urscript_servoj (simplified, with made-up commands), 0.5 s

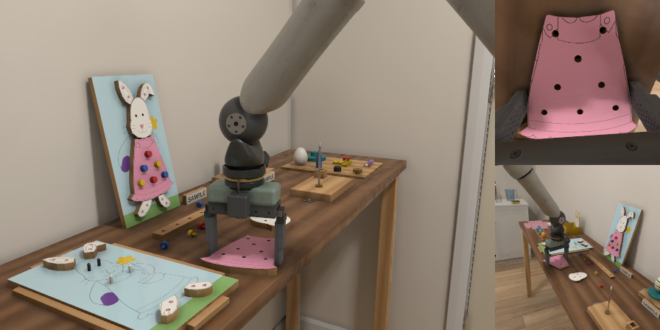R joints 5 33 12 111 -10 38 88, 521 36 813, 0 0 -100, -96 -27 0, 103. Torso joints 450. Camera 160 632 1129, 50 -84 -23, -86 -51 -1
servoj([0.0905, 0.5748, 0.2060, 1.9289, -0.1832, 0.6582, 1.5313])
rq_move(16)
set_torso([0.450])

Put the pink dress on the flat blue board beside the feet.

servoj([0.0904, 0.5733, 0.3387, 1.8370, -0.2571, 0.7745, 1.3028])
rq_move(39)
